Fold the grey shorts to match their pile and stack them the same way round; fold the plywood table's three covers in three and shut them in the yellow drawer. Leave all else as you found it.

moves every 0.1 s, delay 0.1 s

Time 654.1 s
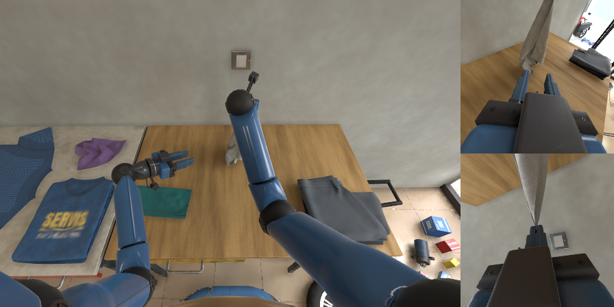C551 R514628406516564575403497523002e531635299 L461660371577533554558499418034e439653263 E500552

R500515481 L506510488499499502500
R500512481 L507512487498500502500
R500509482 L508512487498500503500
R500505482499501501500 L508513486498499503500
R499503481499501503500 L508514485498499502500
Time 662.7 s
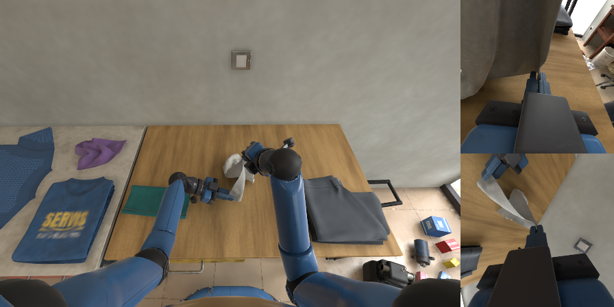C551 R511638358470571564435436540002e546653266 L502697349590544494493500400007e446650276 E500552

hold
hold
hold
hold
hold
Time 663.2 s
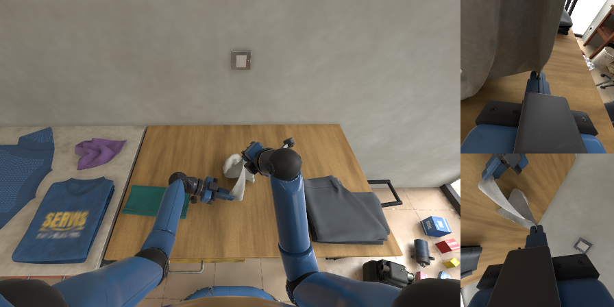C551 R511638358470571564435436540002e546653266 L502697350590544494493500400005e446650276 E500552

hold
L500499500500501500500
hold
hold
hold
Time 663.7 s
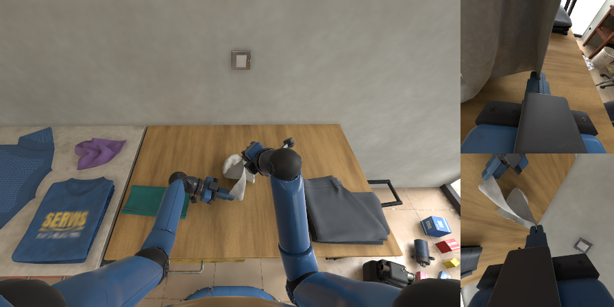C551 R511638358470571564435436540002e546653266 L502697349590543493492500400005e446650277 E500552

hold
hold
hold
hold
hold
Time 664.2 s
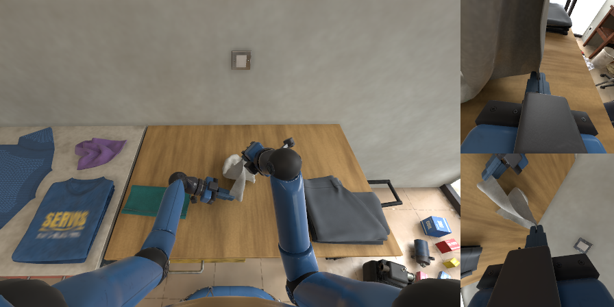C551 R511638358470571564435436540002e546653266 L502697349590543493493500400005e446650276 E500552

R500499500500501501500 L499498501
R501497501500502501500 L498495502501499501500
R503495503499502501500 L496491504502498502500
R504494505499503502500 L495489505502498503500
R506492507499504503500 L494484507502497504500
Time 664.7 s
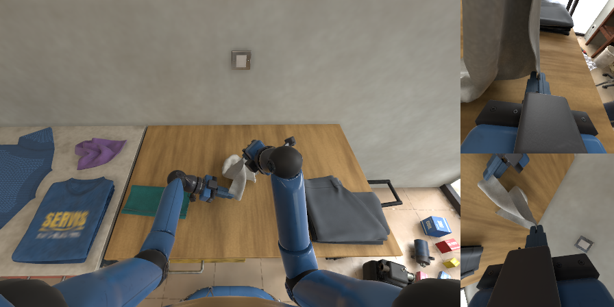C551 R512636359471571564437435543002e546652268 L501694351589546496495502400005e446650275 E500552

R507491508499505504500 L493481509503496505500
R507489510498506504500 L491479510504496506500
R508488511498506504500 L491476511504496506500
R509488512498507505500 L490474512505495506500
R509488512498507505500 L490473513505495507500
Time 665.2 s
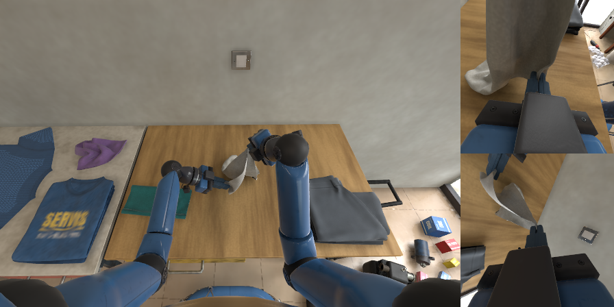C551 R516631364472571565447432551002e545650275 L496683356583555506502508400005e445651273 E500552

R509487512497507505500 L490473513505495507500
R509486513497507505500 L490472514505495507500
R509487514498507505500 L489472515505495507500
R509488514498508505500 L490472515505495507500
R508489513498507505500 L491473514505495507500
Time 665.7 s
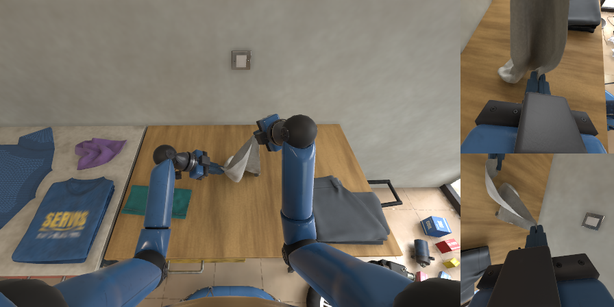C551 R522623373474571565463430561002e545645287 L489666365573565521511520403005e445650276 E500552

R508490513498507505500 L491474514505495507500
R507491513498507505500 L492475514505496506500
R506492512498506504500 L493477513504496506500
R506493513498505504500 L494479513504496506500
R506494513498505504500 L494479514504496505500
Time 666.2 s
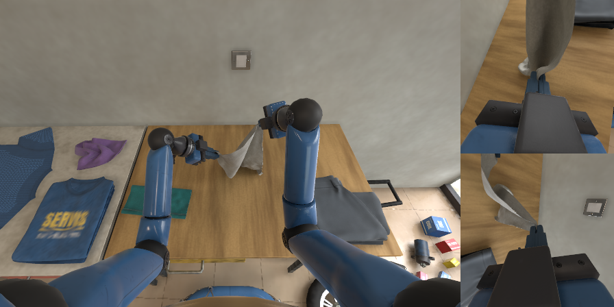C551 R525619379476572565476430567002e546642293 L485653372563571532516529406005e446648281 E500552

R506494514499506504500 L494479516504496505500
R506494515499506504500 L495478517504496506500
R506495515498506504500 L495477518504496506500
R507495516498506505500 L496476520504496506500
R507495517498506505500 L496477521504495506500
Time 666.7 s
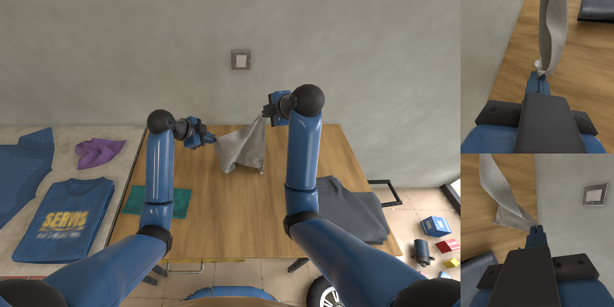C551 R529616388477572565489431572002e547637300 L482641382552574542519538409005e447643290 E500552

R507494517498506504500 L496476521505495506500
R507495516498506504500 L496476521505496506500
R506495516499506504500 L496477521504496506500
R506495516499506504500 L497478521504496506500
R507495516498506504500 L497478521504496506500
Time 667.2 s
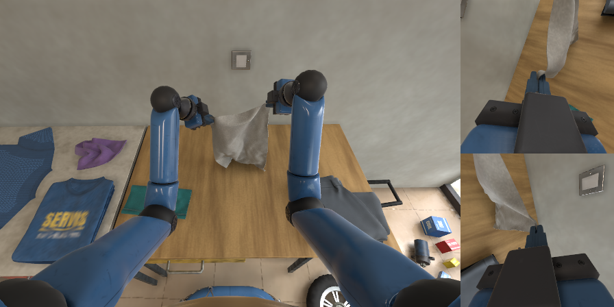C551 R533613398479573565504434575002e549631308 L480627395538576553522548415005e451634304 E500552

R506495516498505504500 L498479520504496506500
R505496515499505504500 L498479519504496505500
R505496513499505504500 L498481517504497505500
R505497512499504503500 L497483516504497504500
R504496511499504503500 L498485515502497504500
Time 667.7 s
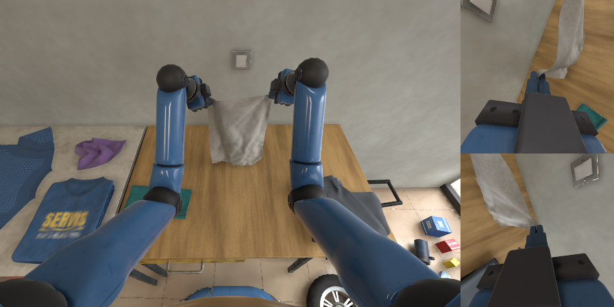C551 R536611406479573565515437576002e550627312 L479617405528575560522556420005e454627310 E500552

R504497510499504502500 L499487513502497503500
R503497508499503502500 L499489510502498503500
R502498506499502502500 L499491508502498502500
R502499504 L499493506501499501500
R501499502500501501500 L499496504501499501500
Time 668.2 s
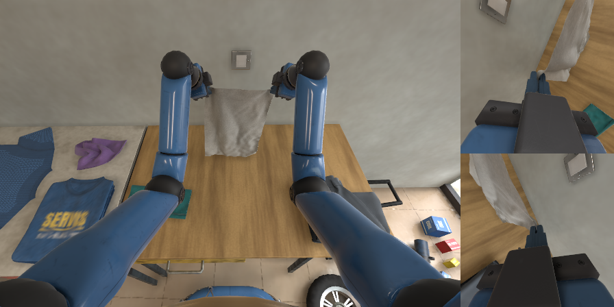C551 R537610411480574564521439576002e550623315 L478611411521574563522560423005e456622315 E500552

R500499501 L499498501
R500499500
hold
hold
hold
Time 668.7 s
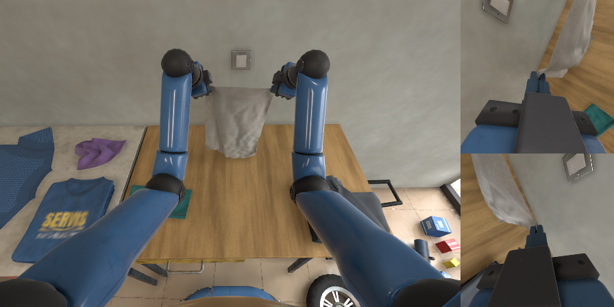C551 R538610412480574565522439576002e551622316 L478611412520574564522560423005e456621316 E500552

hold
L500499500
hold
hold
hold
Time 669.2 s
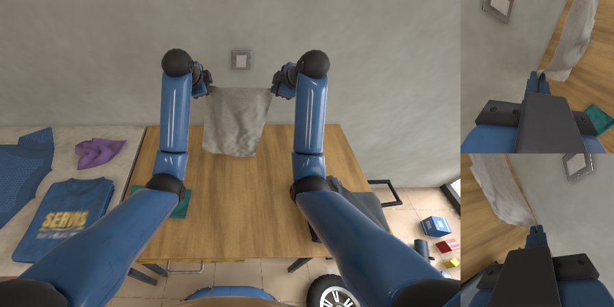C551 R538610411480574565522439576002e551622316 L478611412520574564523560423005e456621316 E500552

L500499499500501500500
hold
hold
hold
hold
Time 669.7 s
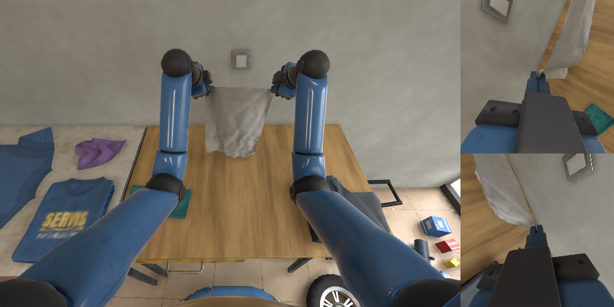C551 R538610412480574565522439576002e551622316 L478610412521575563521560423005e456621316 E500552

hold
hold
hold
hold
hold
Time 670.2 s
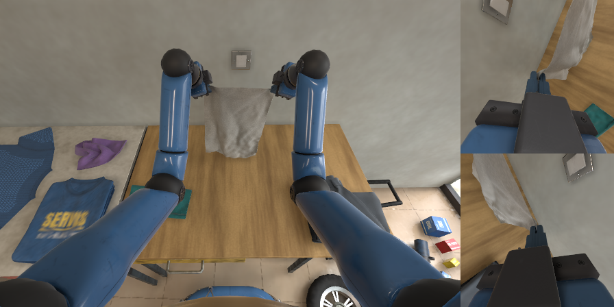C551 R538610412480574565522439576002e551622316 L478610412520574564522560423005e456621316 E500552

R500502499 L500503499
R500506498 L500507498
R500512497 L500511498
R499517496 L500517496
R499520495 L500519495
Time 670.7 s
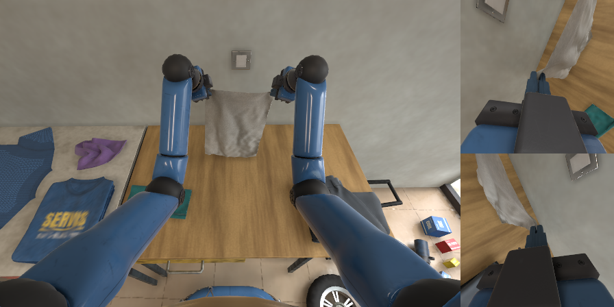C551 R538614411480574564522439576002e551624314 L478615411521574564522560423005e456622315 E500552

R499521495 L501522494
R500523494 L501522493
R500523493 L501523492
R500523491 L500523491
R499523488 L500523489501498500500
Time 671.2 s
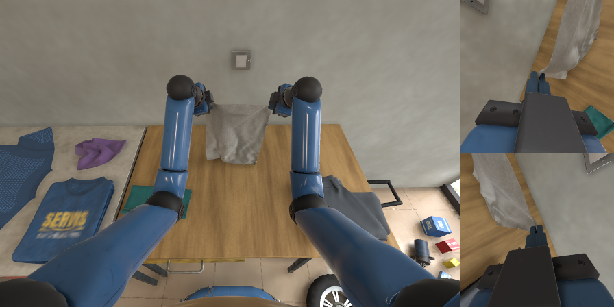C551 R537628407480574565522439576002e551633305 L478629407521574564522560423005e455632306 E500552

R499525485 L500525485
R500527482 L500526482
R500527480 L500526480
R500527479 L500527479
R500527478 L500527479
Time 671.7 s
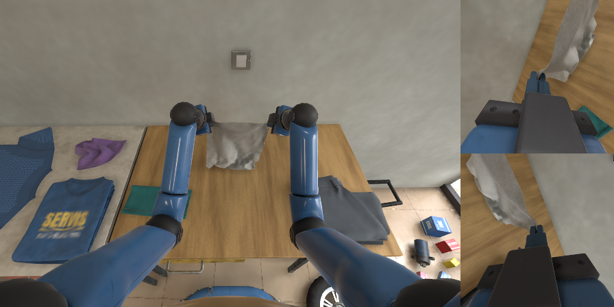C551 R537643397480574565522439576002e551643292 L478643397520574564522560424005e454642293 E500552

R500526479 L500526479
R499524479 L500524479
R499523479 L500523479
R500523479 L500523478
R500523478 L500523478
